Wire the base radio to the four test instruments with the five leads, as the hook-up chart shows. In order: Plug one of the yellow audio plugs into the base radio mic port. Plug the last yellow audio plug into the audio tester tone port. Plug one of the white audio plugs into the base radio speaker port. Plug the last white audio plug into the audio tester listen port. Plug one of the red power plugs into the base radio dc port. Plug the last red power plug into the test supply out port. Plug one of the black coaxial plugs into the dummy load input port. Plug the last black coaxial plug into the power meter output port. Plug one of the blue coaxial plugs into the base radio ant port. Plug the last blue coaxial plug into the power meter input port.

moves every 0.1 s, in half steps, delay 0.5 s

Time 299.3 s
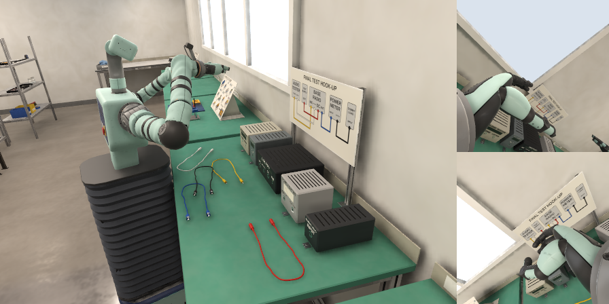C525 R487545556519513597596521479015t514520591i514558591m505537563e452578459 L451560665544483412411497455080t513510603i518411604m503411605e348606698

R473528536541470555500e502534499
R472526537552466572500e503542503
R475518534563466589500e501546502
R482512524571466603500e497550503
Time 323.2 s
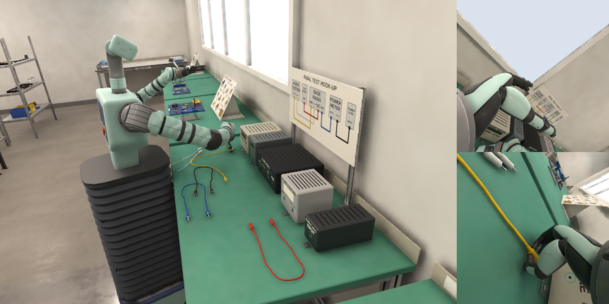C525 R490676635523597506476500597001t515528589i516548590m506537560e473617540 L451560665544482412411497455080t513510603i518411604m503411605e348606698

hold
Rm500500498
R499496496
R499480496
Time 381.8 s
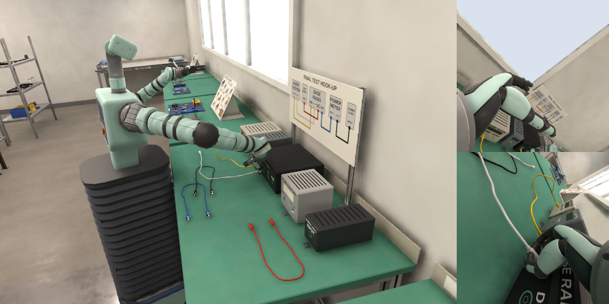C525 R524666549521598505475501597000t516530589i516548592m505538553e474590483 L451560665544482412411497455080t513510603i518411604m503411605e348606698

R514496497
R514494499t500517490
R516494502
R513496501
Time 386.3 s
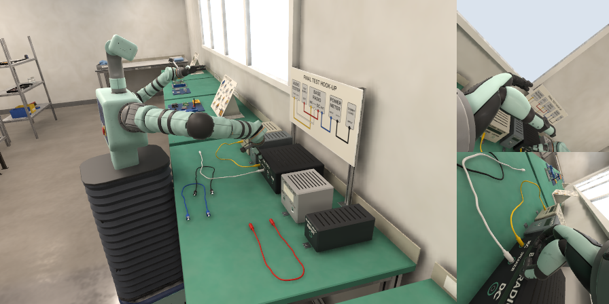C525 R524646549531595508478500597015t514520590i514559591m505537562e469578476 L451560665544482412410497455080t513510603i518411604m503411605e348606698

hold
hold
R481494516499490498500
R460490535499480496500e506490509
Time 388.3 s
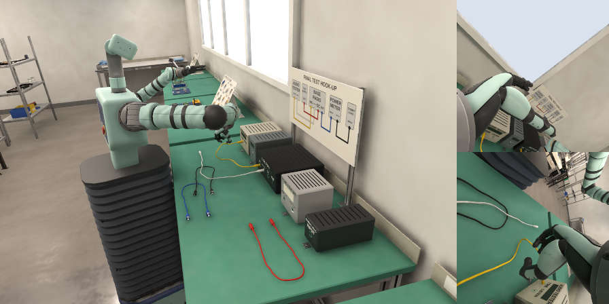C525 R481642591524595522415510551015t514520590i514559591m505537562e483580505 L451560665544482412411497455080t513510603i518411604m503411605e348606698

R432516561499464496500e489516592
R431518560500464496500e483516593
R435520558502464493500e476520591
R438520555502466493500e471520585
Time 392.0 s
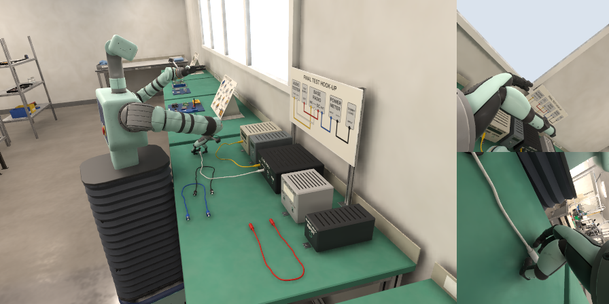C525 R446676632494597524403500476015t514520590i514558591m505537562e467609562 L451560665544482412411497455080t513510603i518411604m503411605e348606698

Rt500502500i500496501
Rt500502500i500496501
Rt500502500i500496501
Rt500503500i500496501
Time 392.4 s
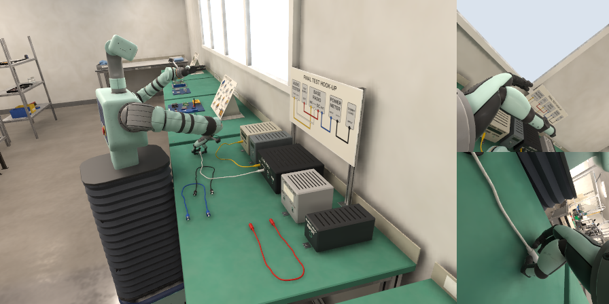C525 R446676632494597524403500476008t514525590i515555591m505537562e467609562 L451560665544482412411497455080t513510603i518411604m503411605e348606698

Ri500496501
Rt500500499i500499500
Rt501504498i501496498m500500498
Rt502508495i502492495m500500497
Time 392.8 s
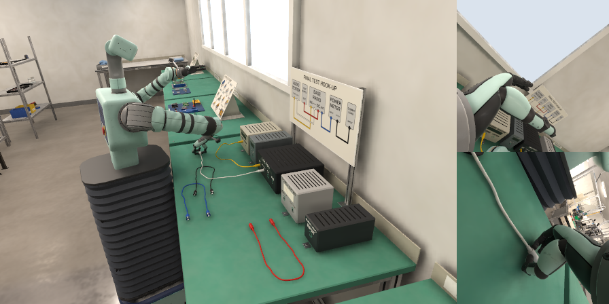C525 R446676632494597524403500476004t514527590i515550591m505537562e467609562 L451560665544482412411497455080t513510603i518411604m503411605e348606698

Rt502509496
Rt501510496i501491496m500500497
Rt501509497
Rm500500497
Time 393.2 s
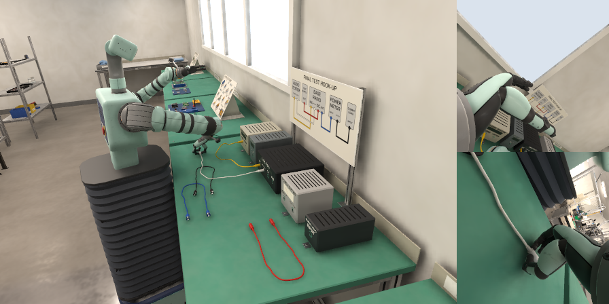C525 R446676632494597524403500476003t514527590i515549591m505537562e467609562 L451560665544482412411497455080t513510603i518411604m503411605e348606698

hold
Rm500500497
hold
hold
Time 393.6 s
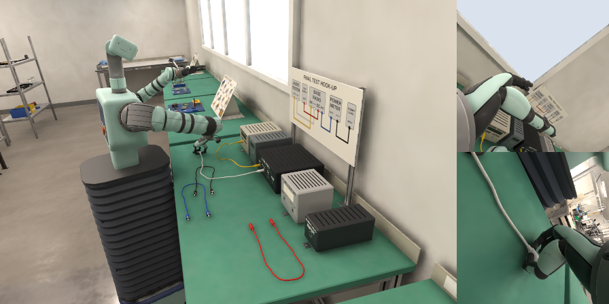C525 R447676632494597524403500476001t515529589i516548590m505537558e467609562 L451560665544482412411497455080t513510603i518411604m503411605e348606698

Rm500500498
R499492498e501488504
R499474498
R501460497501506497500t501507497i502493497m500501499
R502458495502516495500t501504498i501496498
R506464493504524494500t500503499i500497499
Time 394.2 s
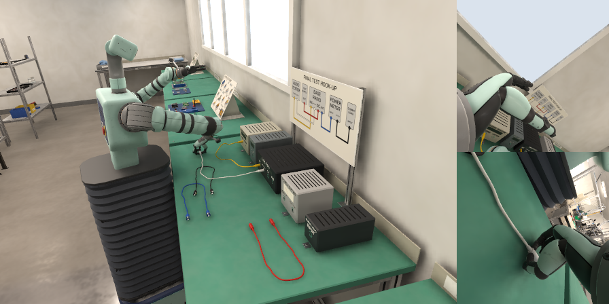C525 R446676632494597524403500476001t515529589i516548590m505537555e467609562 L451560665544482412411497455080t513510603i518411604m503411605e348606698

R512470493505530496500
R516474492506534498500
R520478490504534499500
R522484489504534500500
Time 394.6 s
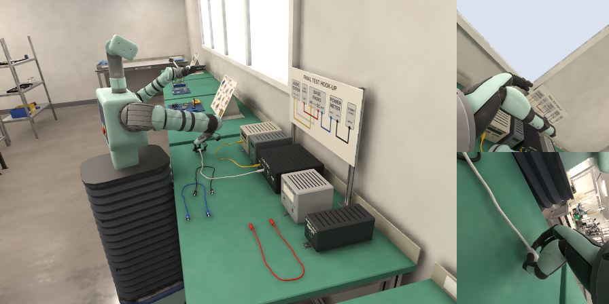C525 R447670632496597525402501480001t515529590i516548591m505538553e471604559 L451560666544482412411497455080t513510603i518411604m503411605e348606698

R523488489507534502500
R525490488507534502500e516488464
R527492487505534502500
R528494489504534505500i501496498
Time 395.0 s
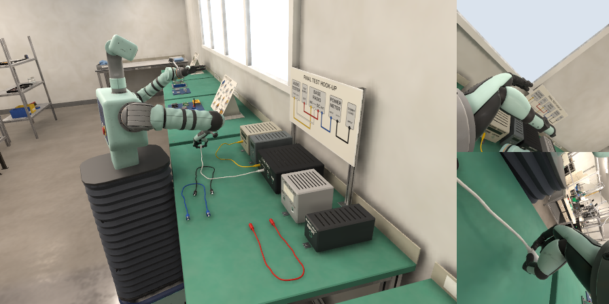C525 R450665631506596528400505503002t514528590i515548591m505538553e477600550 L451560665544482412411497455080t513510603i518411604m503411605e348606698

R526496490505534507500
R525496488503534507500
R525494488502534506500t501505498i501495498
R525494488502534506500
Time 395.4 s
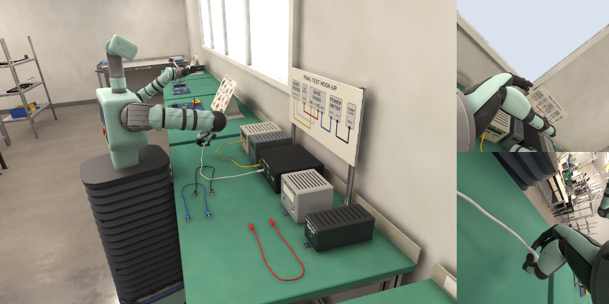C525 R456663629513595529404504529002t514528590i515548591m505538553e480597542 L451560665544482412411497455080t513510603i518411604m503411605e348606698

R525494488500534506500e507476484
R526494490500534504500
R528496489498536505500t501506498i501494497
R528498489497536503500t501505499i500495498
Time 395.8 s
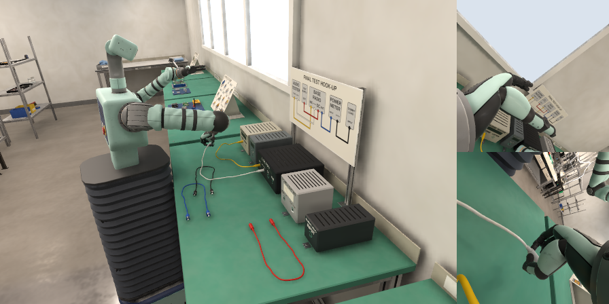C525 R462662627516595527415499553002t514528590i516548591m505538553e482595535 L451560665544482412411497455080t513510603i518411604m503411605e348606698

R528498489496536501500
R525498488496534501500t501505498
R524500490496534501500
R524502490496534501500
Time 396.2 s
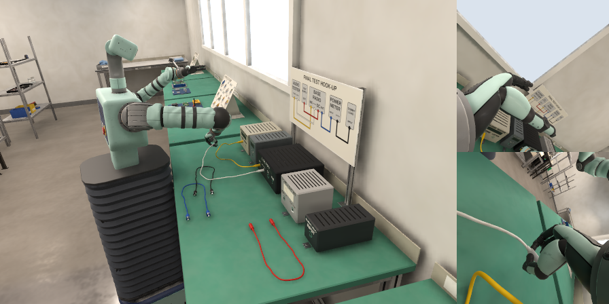C525 R468661625519596523433496574002t514528590i516548591m505538553e483589533 L451560665544482412411497455080t513510603i518411604m503411605e348606698

R524502490496534501500t501506497i501494497
R527502492496530500500t501506498i501495498
R531504492497518499500t501507497i501494497
R527506492t501505498i501495498e500496504
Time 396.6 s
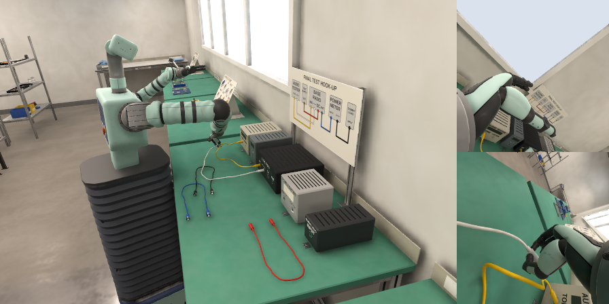C525 R475662622522597515455497589002t514528591i515548592m505538553e484582534 L451560665544482412411497455080t513510603i518411604m503411605e348606698

R517504493
R509500494
R503500497
R501498497
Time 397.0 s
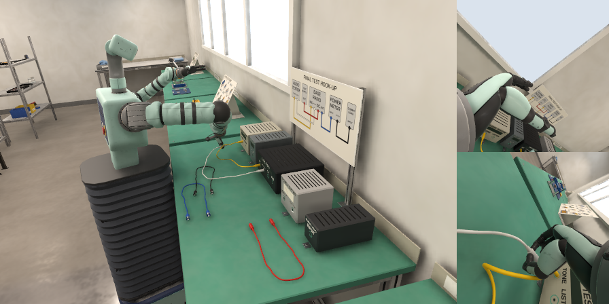C525 R481663621524597506476499597002t514528590i515548592m505538553e484586532 L451560665544482412411497455080t513510603i518411604m503411605e348606698

hold
hold
hold
R518500502498502501500
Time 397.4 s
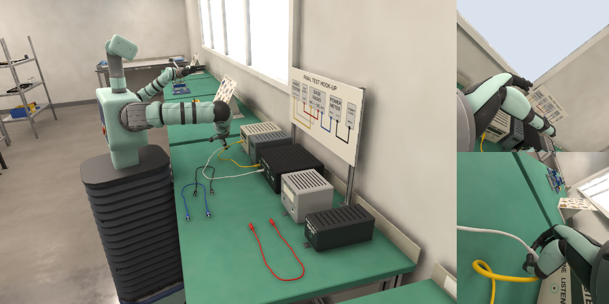C525 R485664620524597506477499597002t514528590i515548592m505538553e484585532 L451560665544482412411497455080t513510603i518411604m503411605e348606698

R541502505499502503500
R560502511499504503500
R568500514499504503500t501507497i501493496
R556500512500502504500t501508497
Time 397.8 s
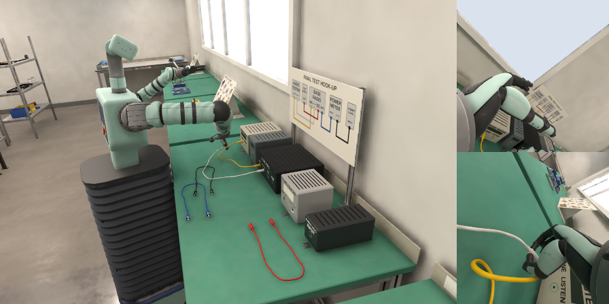C525 R485664620524597506477499597002t514528590i516548592m505538553e484585532 L451560665544482412411497455080t513510603i518411604m503411605e348606698

R541498505t501509496i501492495
R522498502t501510495i502491495
R508498499t501511494i502490494
R502496499501502497500
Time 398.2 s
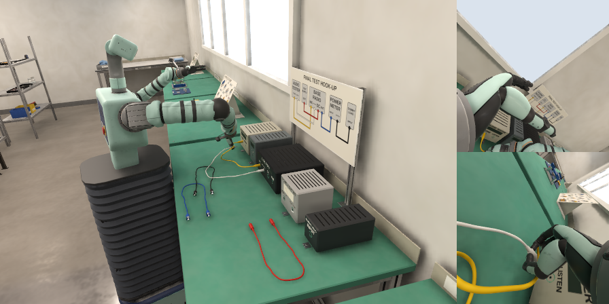C525 R497666623522598504479500598002t514528590i515548592m505538553e483585536 L451560665544482412411497455080t513510603i518411604m503411605e348606698

Rt502510496i501491495
Rt502506498i500494497
Rt502505499i500495498
hold
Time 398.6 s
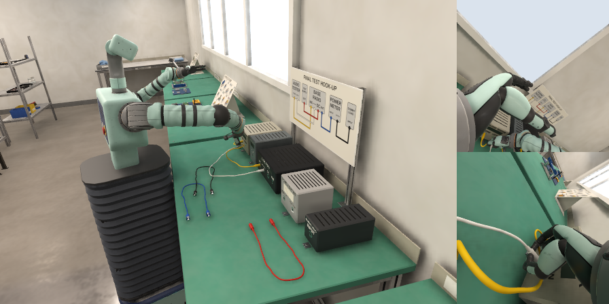C525 R503666624520598504480500598001t514529590i516547592m505538553e483590537 L451560665544482412411497455080t513510603i518411604m503411605e348606698

hold
Rt501506497i500494497
hold
R499496496500504500500
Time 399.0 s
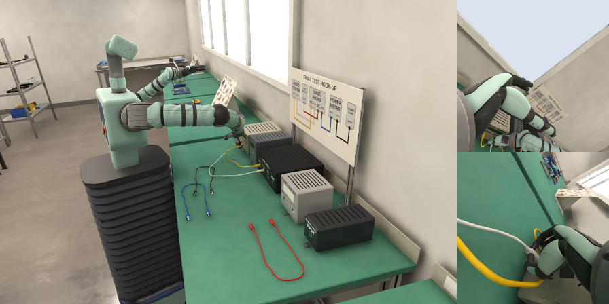C525 R503666624521598504480500598001t514528590i516547592m505538553e483590537 L451560665544482412411497455080t513510603i518411604m503411605e348606698

R500496496500508500500
hold
R501496497
R504498499
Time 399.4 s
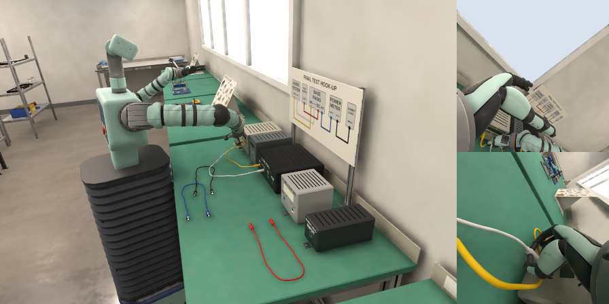C525 R503666624521598504480500598002t514528591i516548592m505538553e483590537 L451560665544482412411497455080t513510603i518411604m503411605e348606698

R504498499
R504496499
R504496499
R504498499
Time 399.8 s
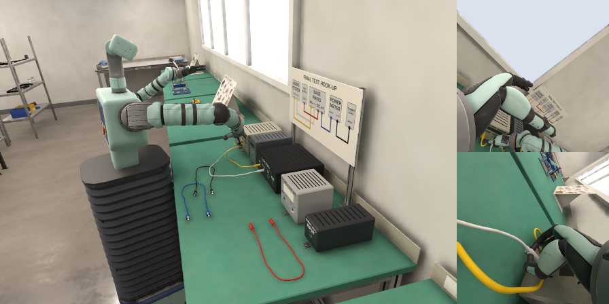C525 R504666624521598503484500599002t514528591i515548592m505538553e483588537 L451560665544482412411497455080t513510603i518411604m503411605e348606698

R504498499
R506496498
R508496499t501508497i501493496
Rt501509496i502492495
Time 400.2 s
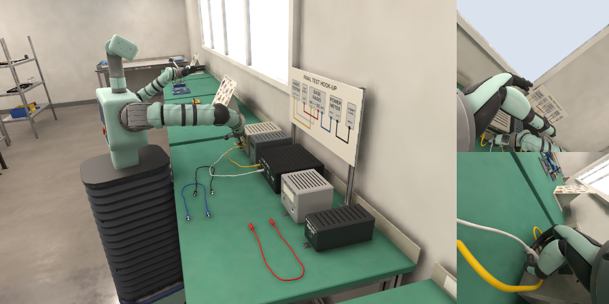C525 R505666624521598503484500599002t514528590i515548592m505538553e483589537 L451560665544482412411497455080t513510603i518411604m503411605e348606698

Rt501510496i502491495
Rt500511495i502490494
Rt500512495i501489494
hold
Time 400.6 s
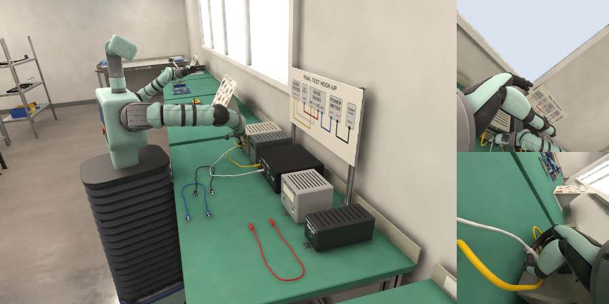C525 R505666624521598503483500599002t515528590i515547592m505538553e482590538 L450560665544482412411497455080t513510603i518411604m503411605e348606698

Rt501511495
hold
R494498496
R486498493
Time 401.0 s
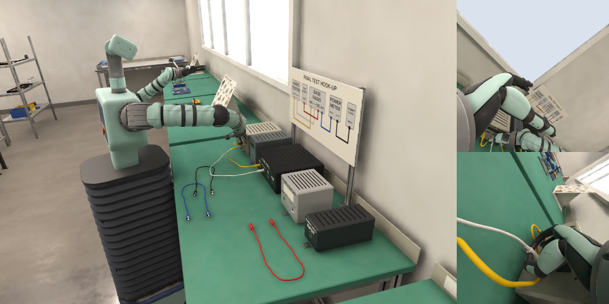C525 R506666624521598503484500599001t515529590i517547592m505538553e482590538 L451560665544482412411497455080t513510603i518411604m503411605e348606698

R484496493t501510496i502490494
Rt501506497i501493496
Rt501505498i501494497
hold
